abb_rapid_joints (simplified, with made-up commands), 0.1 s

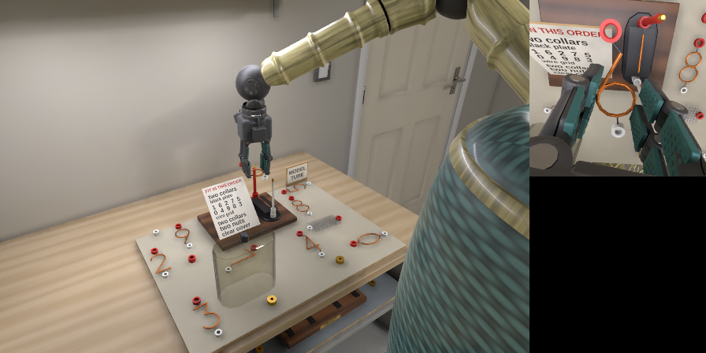R joints 123 8 55 94 -55 -63 68, 713 133 201, 0 1 -100, -1 -100 -1, 41. Torso joints 676. Base. Camera -105 398 648, 82 -29 -49, -34 -94 -2
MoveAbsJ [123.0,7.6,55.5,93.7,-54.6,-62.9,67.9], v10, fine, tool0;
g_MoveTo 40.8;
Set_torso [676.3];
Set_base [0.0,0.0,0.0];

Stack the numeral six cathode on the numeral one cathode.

MoveAbsJ [123.3,8.2,53.7,93.5,-54.5,-61.8,72.5], v200, fine, tool0;
g_MoveTo 35.0;
